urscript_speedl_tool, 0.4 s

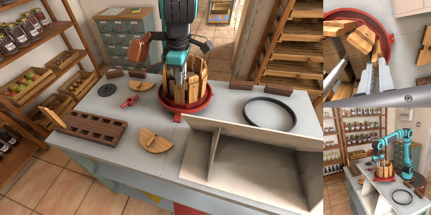R 28 336 430, 0 100 0, -31 0 -95, 8. Camera 508, -8 74 67, 99 10 0

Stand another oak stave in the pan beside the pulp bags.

speedl(in_tool([0.000, 0.000, 0.001, 0.00, 0.00, 0.00]), a=5)
rq_move(190)
